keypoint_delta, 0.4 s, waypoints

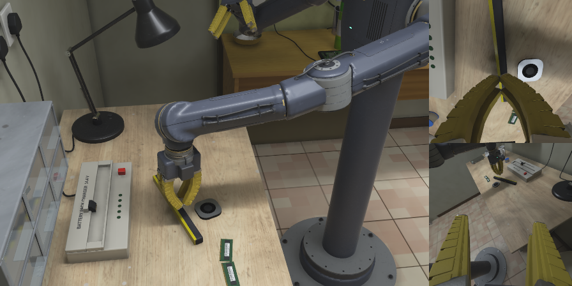R 54 595 1402, -15 54 -83, -86 34 37, 110. L -89 796 827, -3 100 -2, 88 4 47, 0. Camera 860, 0 60 80, 100 0 0

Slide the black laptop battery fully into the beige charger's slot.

R500500500 L493506520527501514472499485
